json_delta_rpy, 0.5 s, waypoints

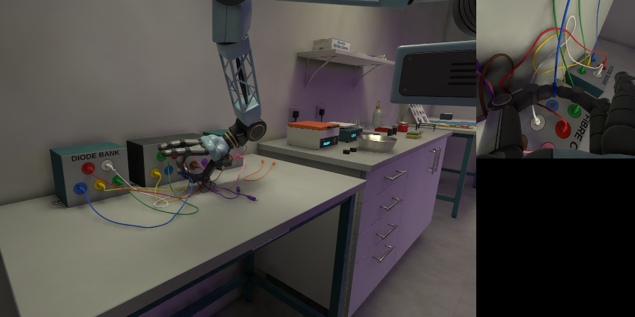R 783 130 57, 47 69 -55, 6 60 80, 4, tips 0 -17 158, 30 112 167, 0 11 161, -30 103 172. Camera 68 702 330, 62 -74 -24, -76 -65 2

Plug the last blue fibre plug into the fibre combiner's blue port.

{"arm": {"position": {"x": 8.7, "y": -1.6, "z": -4.7}, "rotation": {"roll": 0.2, "pitch": 0.2, "yaw": 0.3}, "grip": 0.00, "thumb": {"thumb_x": 0.0, "thumb_y": 12.3, "thumb_z": -6.8}, "index": {"index_x": 0.0, "index_y": -12.2, "index_z": 7.3}, "middle": {"middle_x": 0.0, "middle_y": -18.9, "middle_z": -11.8}, "ring": {"ring_x": 0.0, "ring_y": -10.4, "ring_z": 4.8}}}
